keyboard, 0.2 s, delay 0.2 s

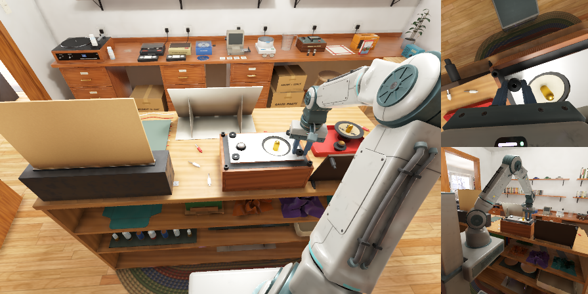R 291 561 539, 0 100 1, -98 -1 19, 29. Base. Head -3 45. Camera 736, 0 71 71, 100 0 0

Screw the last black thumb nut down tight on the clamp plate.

> x29
